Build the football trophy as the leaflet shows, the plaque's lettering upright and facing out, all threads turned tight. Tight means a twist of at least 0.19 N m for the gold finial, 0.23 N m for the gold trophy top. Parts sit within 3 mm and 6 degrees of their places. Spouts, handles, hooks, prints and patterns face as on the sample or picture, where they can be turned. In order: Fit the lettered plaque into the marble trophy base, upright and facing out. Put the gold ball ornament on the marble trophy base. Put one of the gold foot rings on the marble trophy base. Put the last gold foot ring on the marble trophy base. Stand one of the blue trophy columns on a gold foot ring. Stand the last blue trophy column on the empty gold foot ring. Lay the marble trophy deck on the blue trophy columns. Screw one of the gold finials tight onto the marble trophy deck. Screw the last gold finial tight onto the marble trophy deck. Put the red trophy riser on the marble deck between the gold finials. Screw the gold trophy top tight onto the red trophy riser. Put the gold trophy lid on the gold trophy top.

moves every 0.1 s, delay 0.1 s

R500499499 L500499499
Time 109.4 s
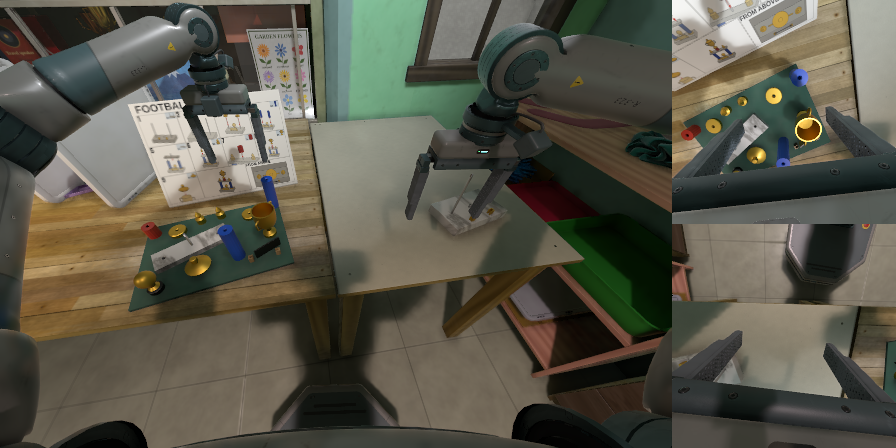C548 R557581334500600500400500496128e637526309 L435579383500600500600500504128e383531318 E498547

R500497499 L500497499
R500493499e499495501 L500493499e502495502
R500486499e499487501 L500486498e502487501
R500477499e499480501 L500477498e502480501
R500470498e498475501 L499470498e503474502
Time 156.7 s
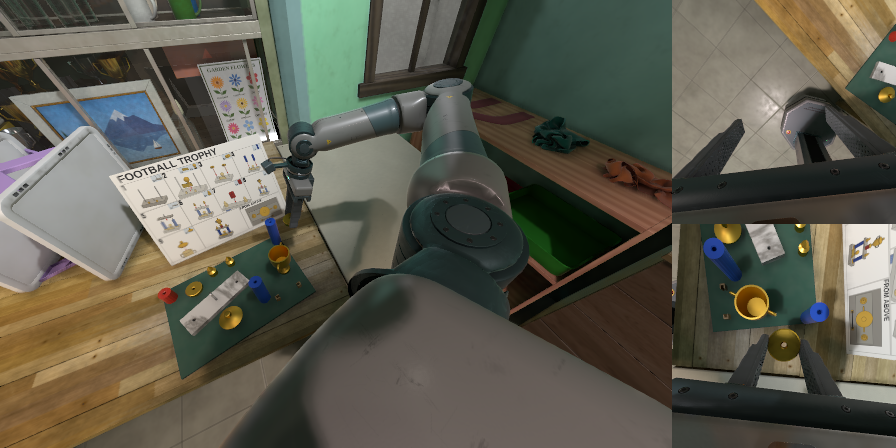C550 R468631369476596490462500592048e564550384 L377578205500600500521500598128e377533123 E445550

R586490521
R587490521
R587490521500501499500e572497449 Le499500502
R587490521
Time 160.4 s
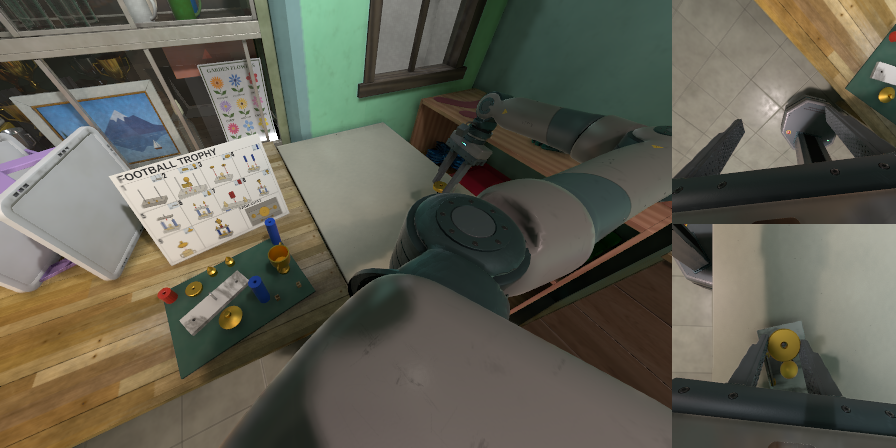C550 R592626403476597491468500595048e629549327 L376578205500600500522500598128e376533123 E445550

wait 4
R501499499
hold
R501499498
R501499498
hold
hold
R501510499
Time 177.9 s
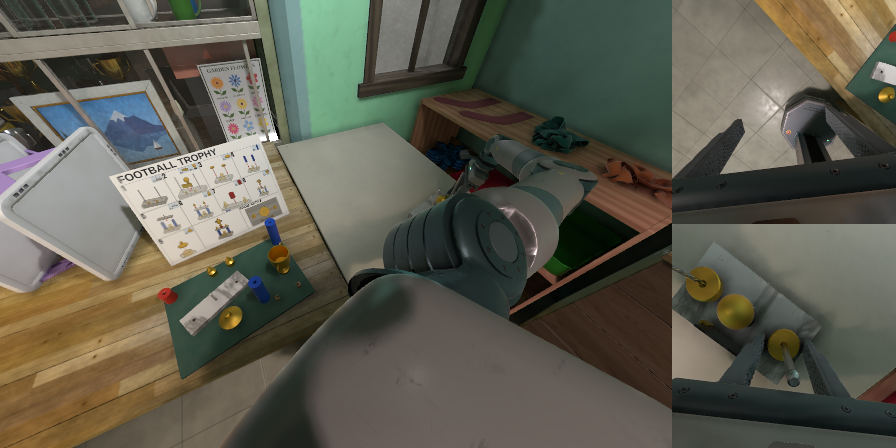C550 R621663427476597509536500593061e616574342 L376578205500600500522500598128e376533123 E445550

R501500498
hold
hold
R500487499
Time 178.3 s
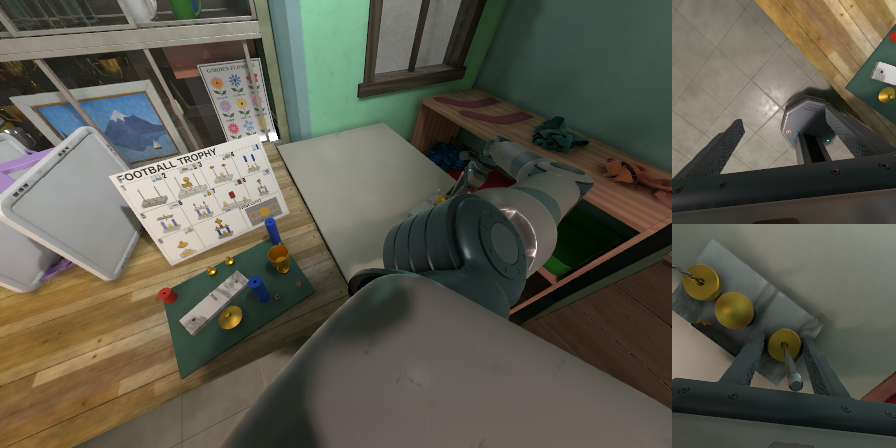C550 R621664427476597509536500593061e616575342 L376578205500600500521500598128e376533123 E445550

R500472499
R500451499
R500434498
R500421498e515465488
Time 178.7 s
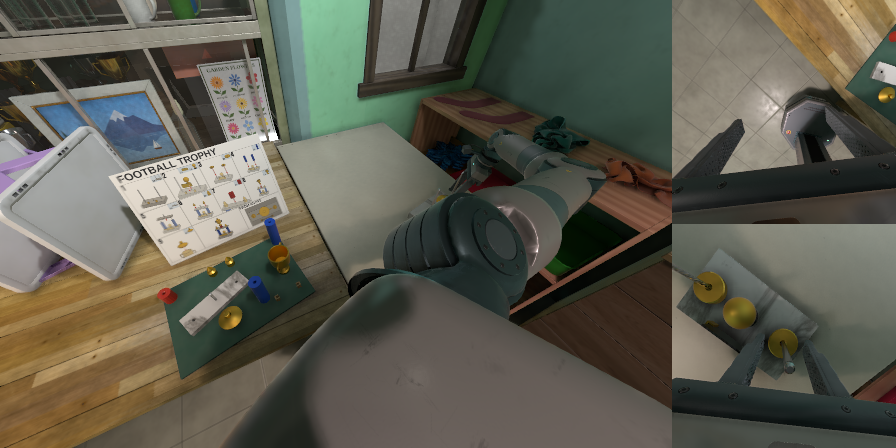C550 R621656427476597509537500593061e618572340 L376578205500600500522500598128e376533123 E445550

R497415498500500500494
R487416495500498500500
R473422491500496499500
R452442485499493498500e511477484
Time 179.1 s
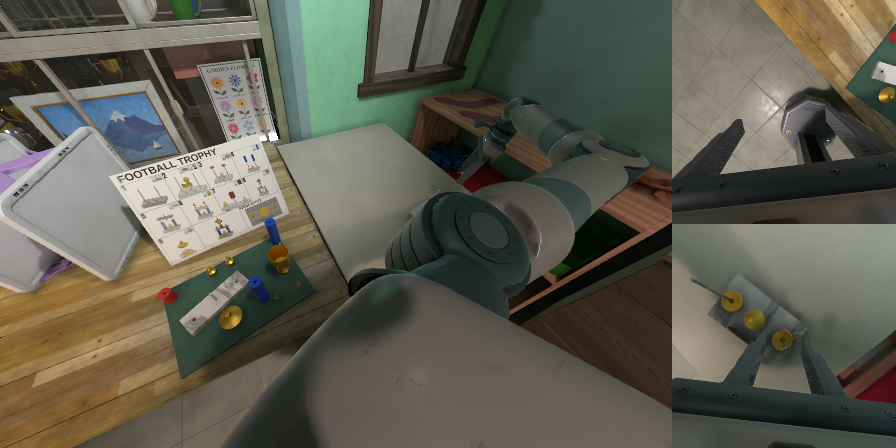C550 R620631426476597509536500593055e623561337 L376578205500600500521500598128e376533123 E445550

R435463480499491498500e508488488
R423484476499489497500e505497492
R417497474499488497500
R415505474499488497500
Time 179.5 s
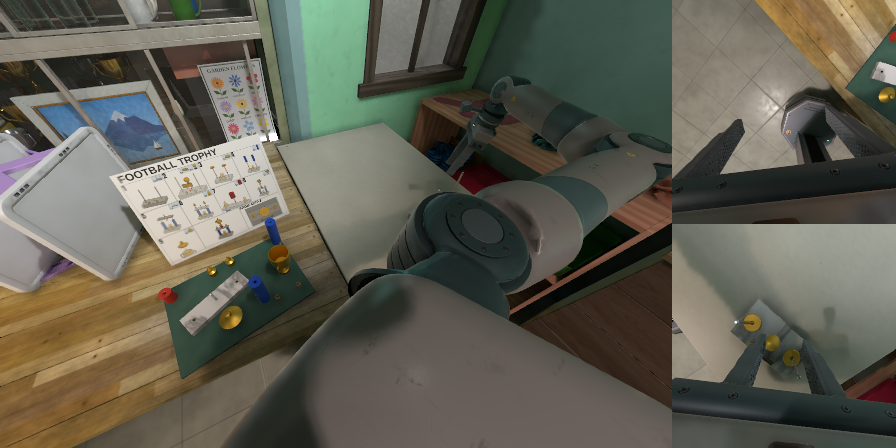C550 R601620421479598506527500596055e626555333 L376578205500600500521500598128e376533124 E445550

R414507474499488498500e495500509
R414508473499488498500e492499515
R414509473499488498500e488499521
R414509474499488498500e484497527
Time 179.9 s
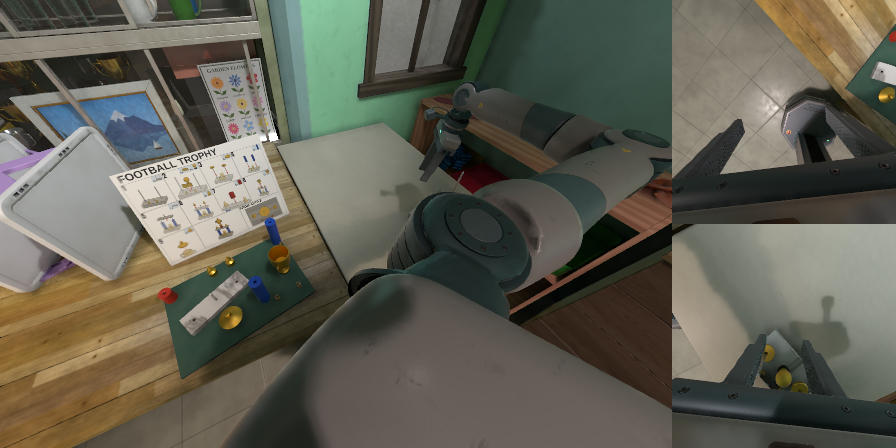C550 R575622414482598503515499599055e625554334 L376578205500600500522500598128e376533123 E445550

R414508474499488497500e478495535
R414508474499488497500e474494539
R414508474499488497500e469495543
R415508474499488498500e462495547
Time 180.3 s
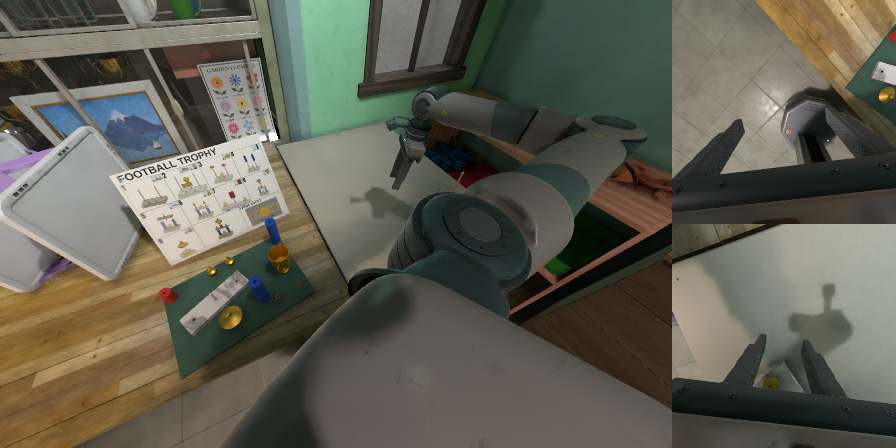C550 R552624407485599501504500600055e619552344 L376578205500600500522500598128e376533123 E445550

R415508475500488498500e457494549
R415508475500488497500e450493552
R415507475500488497500
R416508475500488497500
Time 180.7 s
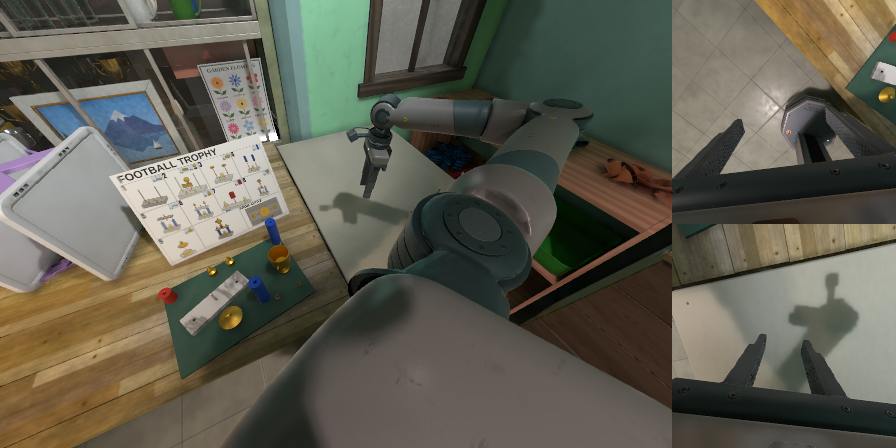C550 R522627398489599499489500599055e607551358 L377578205500600500522500598128e376533123 E445550

R415508474501488497500
R415508474501488497500
R415507475501488498500
R416507475501488498500e413496541
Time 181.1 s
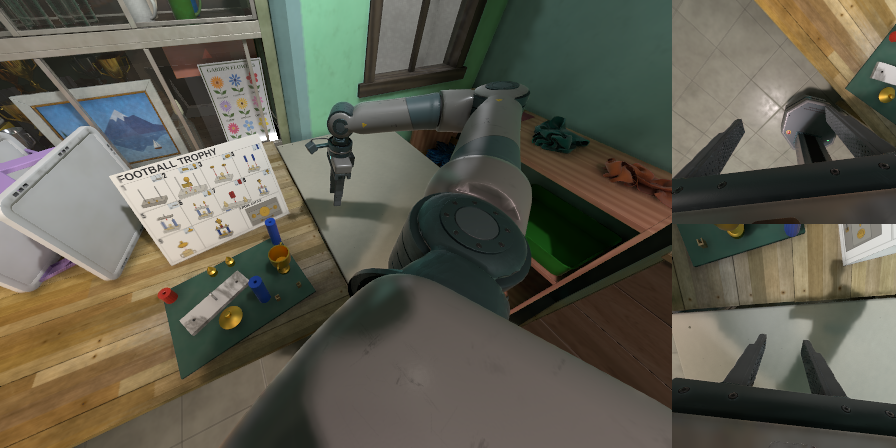C550 R496630391494600498477500597055e586548374 L377578205500600500522500598128e376533123 E445550

R416508475501488498500e409495534
R416508475501488497500
R416508476501488497500
R418510476501488497500
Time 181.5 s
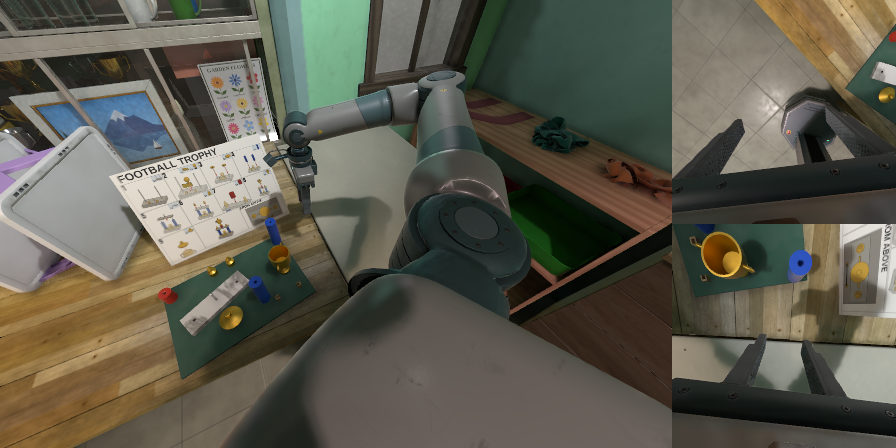C550 R471633383497600498464500593055e560547385 L377578205500600500522500598128e377533123 E445550

R424512478501489498500
R439516481501491499500
R457518487501494500500e448505500
R476514492501496500500e468504499
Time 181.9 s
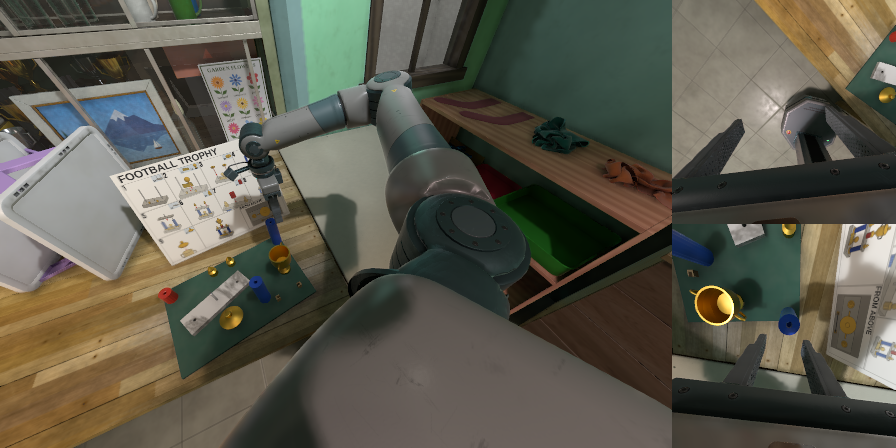C550 R450636378500600499455501589055e533548389 L377578205500600500522500598128e377533123 E445550

R489508496
hold
hold
hold
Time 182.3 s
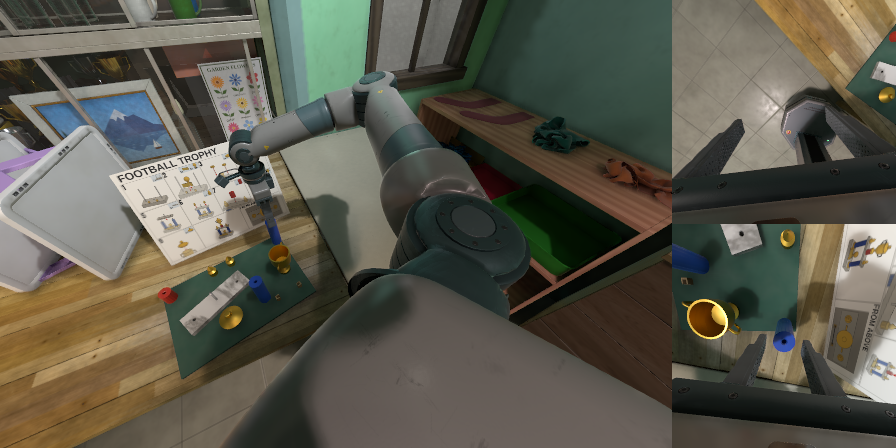C550 R444640376501600500452501588055e525549389 L377578205500600500521500598128e377533123 E445550

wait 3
R502500500
hold
hold
R502499500
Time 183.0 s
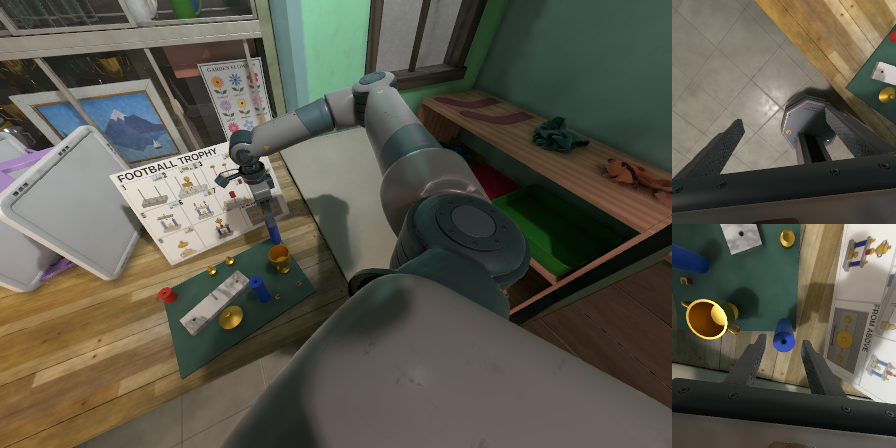C550 R444640376500600500452500588055e525549389 L377578205500600500522500598128e377533123 E445550

hold
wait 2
R501507499
R501515499
R501524499
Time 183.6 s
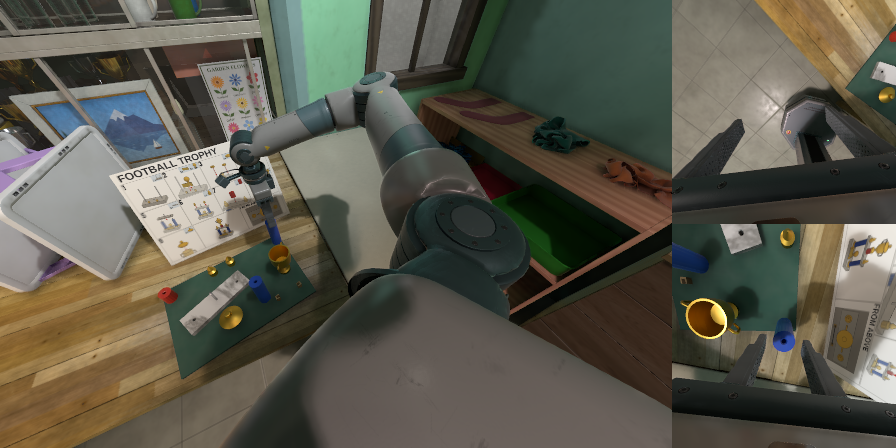C550 R444641376500600500452500588055e525549389 L377578205500600500522500598128e377533123 E445550

R501528500
R501526500
R501521500
hold
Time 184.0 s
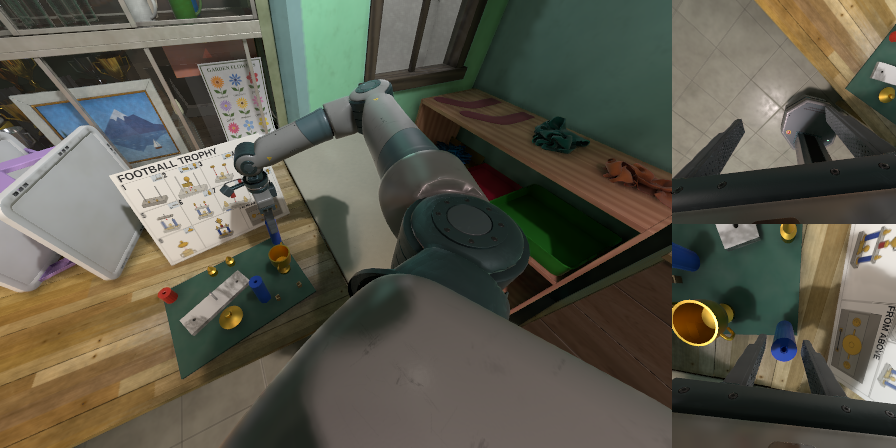C550 R444649376501600500452501588055e523553388 L377578205500600500522500598128e377533123 E445550

hold
R501501499
R501500499500500501460
R501499499500500500460
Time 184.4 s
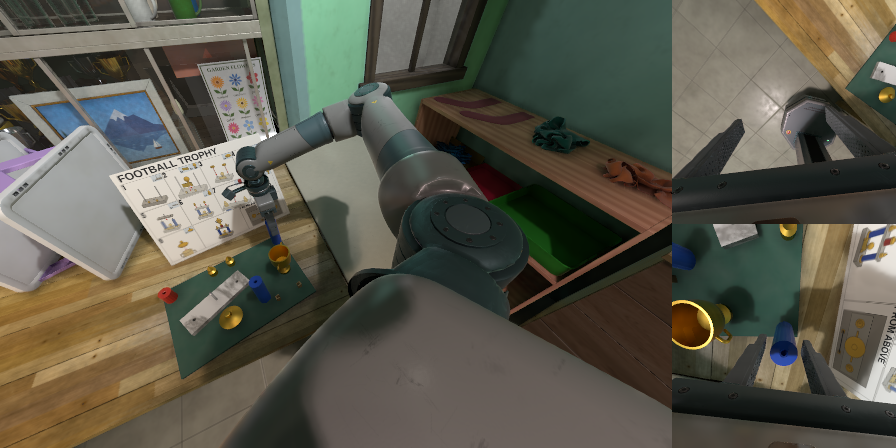C550 R444651376500600500452500588055e523554388 L377578205500600500522500598128e377533123 E445550

R501499500500500500460
R501499500500500500490
R501499500500500500490
R501499499500500500490
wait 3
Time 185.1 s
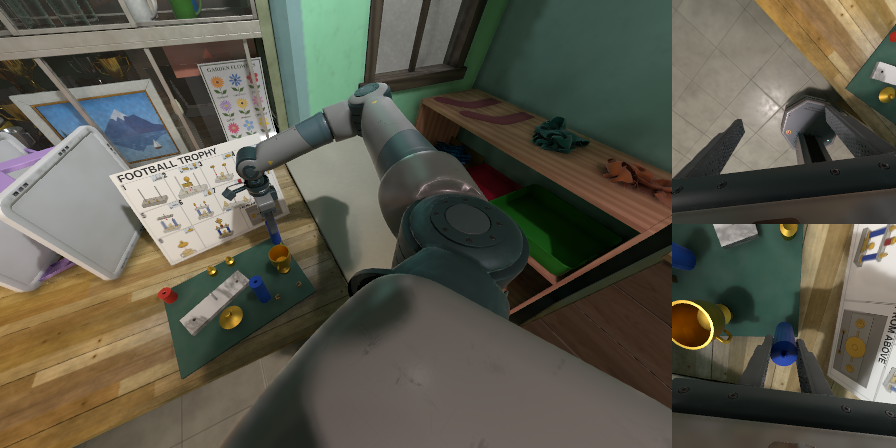C550 R444651376501600500452501588035e523554388 L377578205500600500522500598128e377533123 E445550

hold
R506490501
R513480502
R530471505
R548467507
R564468510e566484498 Le499499502
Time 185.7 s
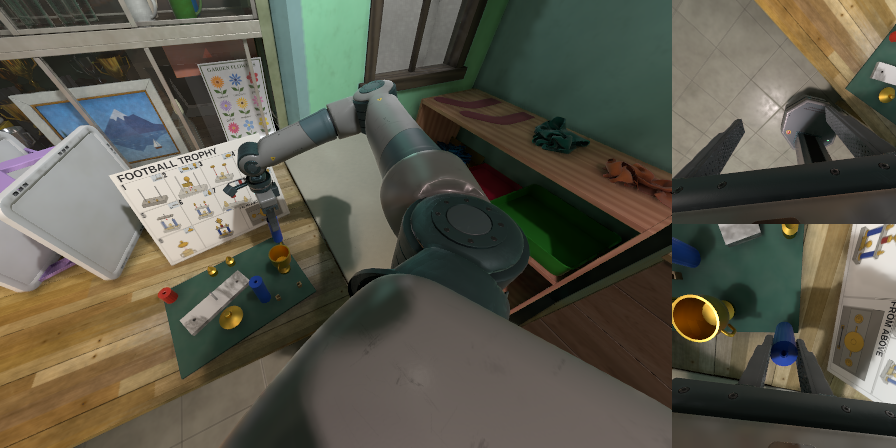C550 R447647376500600500452500588035e527552389 L377578205500600500522500598128e377533123 E445550

R574470512e575486494
R578473513e580490489
R580474513e583493484
R580475512e582496478
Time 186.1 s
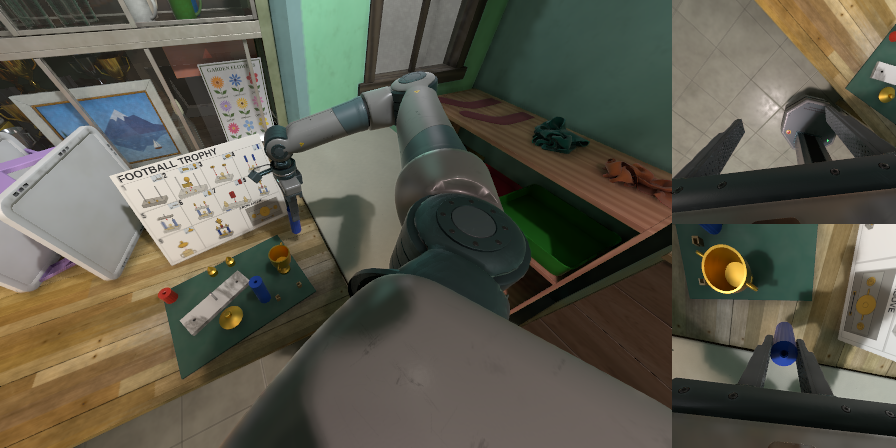C550 R467638380500600500452500588035e549548388 L377578205500600500522500598128e377533123 E445550

R580475512
R580475512
R581475512
R581474512
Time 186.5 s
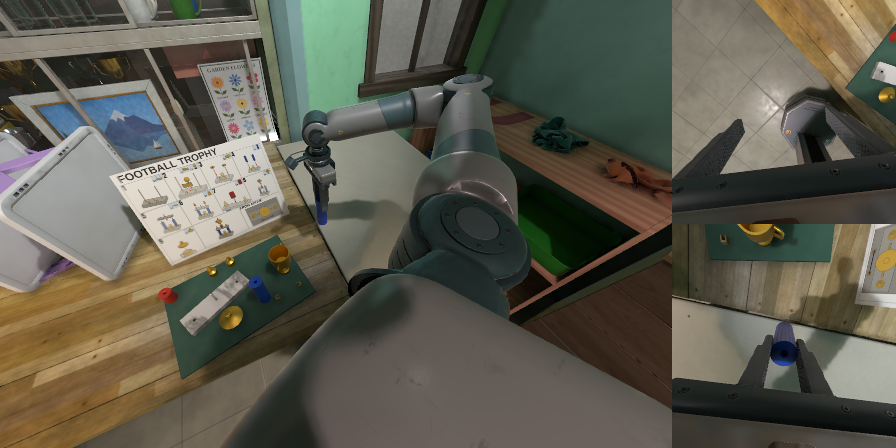C550 R491631385500600500452500588035e575548380 L377578205500600500522500598128e377533123 E445550

R581474512
R580474512e564511452
R580475512
R580475512
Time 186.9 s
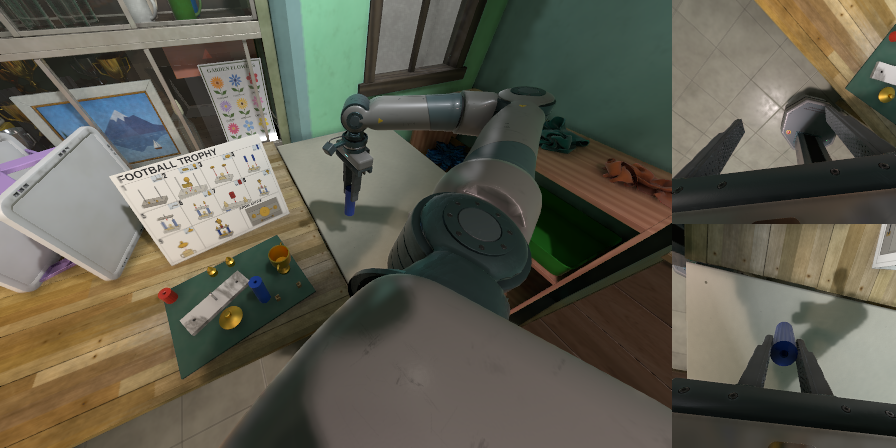C550 R516623389500600500452500588035e598549367 L377578205500600500521500598128e377533123 E445550

R580475512
R581475512e541512452
R581475512
R581475512
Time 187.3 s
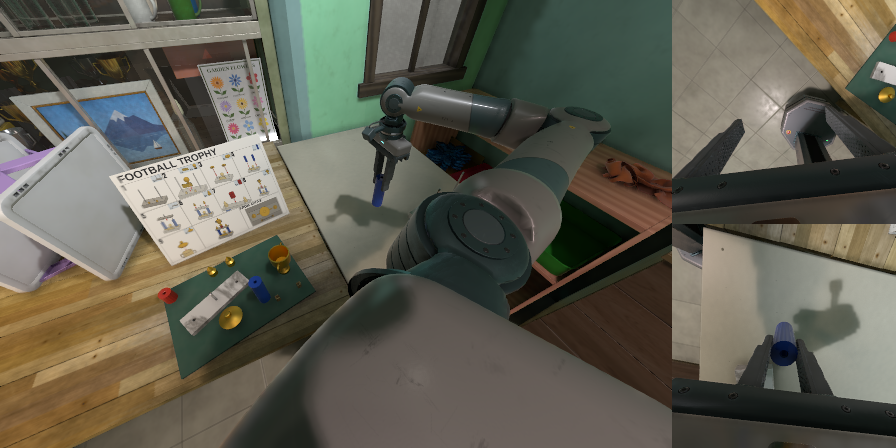C550 R540615394500600500452500588035e614553351 L377578205500600500521500598128e376533123 E445550

R580475512e528492460
R580475512e527477460
R580475512e523472464
R578477512e518478469
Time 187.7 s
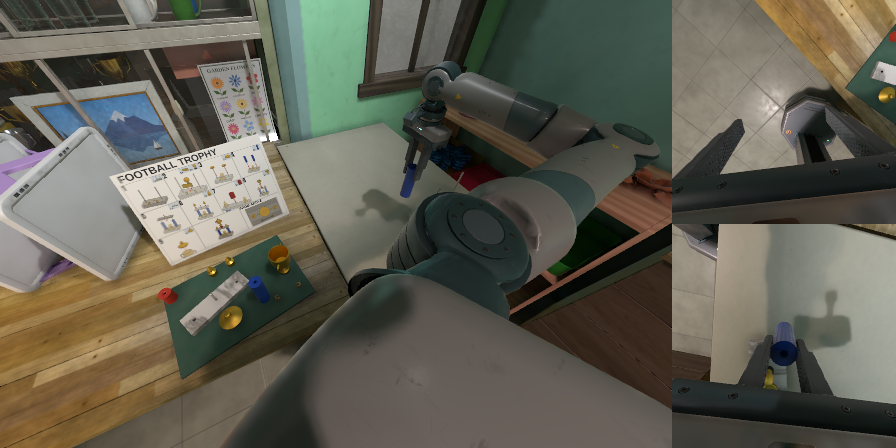C550 R564608398500600499452501588035e623553338 L377578205500600500522500598128e376533123 E445550

R573483511e514482472
R559495508e510481479
R542505506e507486485
R524507503e504491491
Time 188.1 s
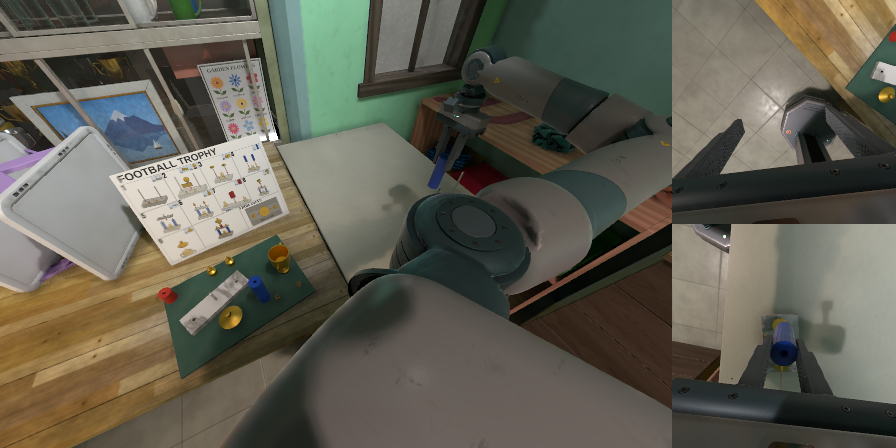C550 R587603402500600499452501588035e628546329 L376578205500600500521500598128e376533123 E445550

R512505501e502495495
Re501500498
hold
hold
